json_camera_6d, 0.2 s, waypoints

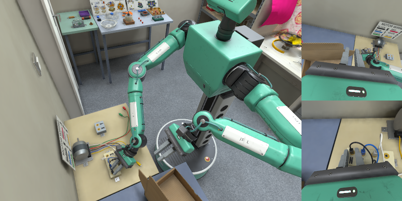R -193 366 975, -63 76 13, -63 -61 48, 20. L 32 204 692, -73 65 23, -44 -70 57, 17. Base. Camera 1034, 5 -66 -75
{"right": {"position": [-0.193, 0.366, 0.975], "rotation": [-0.447, -0.218, -0.867, -0.634, -0.606, 0.480], "gripper": 0.020}, "left": {"position": [0.032, 0.204, 0.692], "rotation": [-0.527, -0.313, -0.790, -0.439, -0.696, 0.568], "gripper": 0.017}, "base": [0.000, 0.000, 0.000]}

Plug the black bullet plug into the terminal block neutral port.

{"right": {"position": [-0.192, 0.366, 0.975], "rotation": [-0.447, -0.218, -0.867, -0.634, -0.606, 0.480], "gripper": 0.025}, "left": {"position": [0.033, 0.204, 0.692], "rotation": [-0.527, -0.313, -0.790, -0.440, -0.695, 0.569], "gripper": 0.017}, "base": [0.000, 0.000, 0.000]}
